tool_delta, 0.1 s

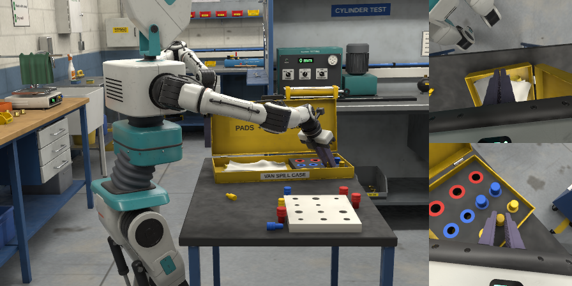R 423 527 1909, 44 82 37, 64 0 -77, 18. L -37 451 1966, 0 100 0, 1 0 100, 3. Base. Camera 576, -1 22 98, 100 3 0

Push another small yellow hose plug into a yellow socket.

R500500500500500500515 L500500500500500500504 B500500500
